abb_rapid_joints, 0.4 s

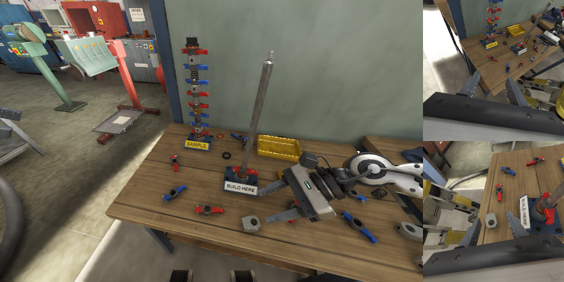R joints 79 81 -102 133 -61 42 -65, 282 -139 92, -4 77 -64, 100 6 1, 56. L joints 58 115 -46 112 149 -68 122, 337 372 304, 44 -63 -64, -82 -57 0, 56. Torso joints 307. Base. Head 0 42. Camera 124 0 448, 75 0 -66, 0 -100 0
T_ROB_R: MoveAbsJ [79.4,80.8,-101.8,133.1,-61.1,41.9,-65.0], vmax, fine, tool0;
T_ROB_R: g_MoveTo 56.1;
T_ROB_L: MoveAbsJ [57.5,115.3,-46.2,111.6,148.6,-68.0,121.9], vmax, fine, tool0;
T_ROB_L: g_MoveTo 56.2;
Set_torso [307.4];
Set_base [0.0,0.0,0.0];
Set_head [0.0,41.7];

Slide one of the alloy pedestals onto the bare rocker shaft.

T_ROB_R: MoveAbsJ [77.6,74.5,-110.0,131.9,-66.8,33.6,-65.9], vmax, fine, tool0;
T_ROB_L: MoveAbsJ [57.5,115.3,-46.0,111.5,148.6,-68.1,122.0], vmax, fine, tool0;
Set_torso [306.4];
Set_head [0.0,41.5];
